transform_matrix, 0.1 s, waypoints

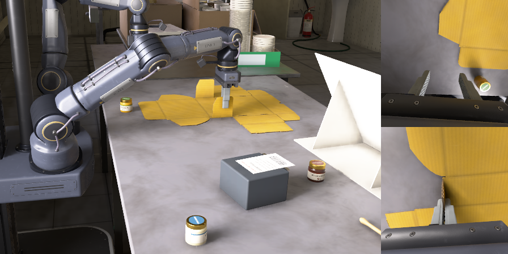R 619 -82 48, 0 1 -100, 0 100 1, 2. L 371 192 123, 0 -7 -100, 0 -100 7, 60. Base. Camera 135 -1556 532, 23 91 -35, 97 -23 2
right matrix: -1.000 -0.001 -0.004 0.619 -0.001 1.000 0.005 -0.082 0.004 0.005 -1.000 0.048; gripper: 0.002
left matrix: 1.000 -0.003 -0.001 0.371 -0.003 -0.998 -0.067 0.192 -0.001 0.067 -0.998 0.123; gripper: 0.060
base: 0.000 0.000 0.000

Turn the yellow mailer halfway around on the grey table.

right matrix: -0.991 0.132 -0.005 0.611 0.132 0.991 0.006 -0.082 0.005 0.005 -1.000 0.048; gripper: 0.000
left matrix: 1.000 -0.003 -0.001 0.372 -0.003 -0.998 -0.067 0.192 0.000 0.067 -0.998 0.123
base: 0.000 0.001 0.001
